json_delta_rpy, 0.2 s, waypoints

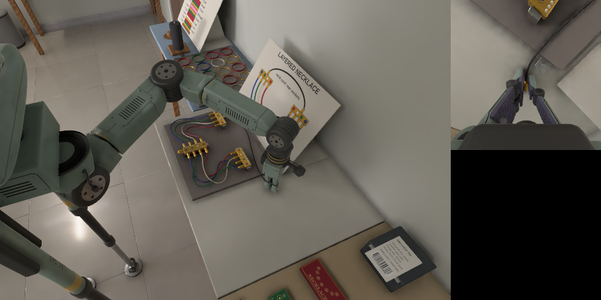R 751 -76 817, 0 0 -100, 79 61 0, 7. Base. Camera 441 -496 1593, 21 61 -77, 94 -35 -2

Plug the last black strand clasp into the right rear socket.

{"arm": {"position": {"x": 1.0, "y": 4.9, "z": 18.0}, "rotation": {"roll": 0.0, "pitch": 0.0, "yaw": -3.5}, "grip": 0.00}}
